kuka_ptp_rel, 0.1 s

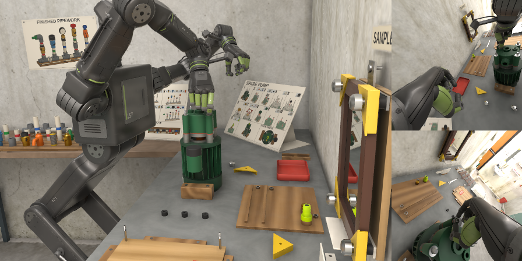R joints 143 -1 -118 105 121 -92 147, 368 -28 258, 0 0 -100, 43 -90 0, 8, tips 17 31 107, 18 63 108, 7 43 74, -10 40 66, -22 40 59. L joints 115 86 -80 114 118 -75 4, 371 297 338, 0 -26 -97, -82 55 -15, 8, tips 18 -30 106, 18 -64 108, 6 -44 74, -10 -40 66, -22 -39 60. Torso joints 325. Base. Camera 723 -1034 487, -36 90 -25, 93 36 -5

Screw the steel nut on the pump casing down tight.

R: PTP_REL {A1 0.10, A2 3.61, A3 1.45, A4 5.01, A5 -6.23, A6 3.71, A7 -7.12}
R: GRIP(7.2)
L: GRIP(8.7)
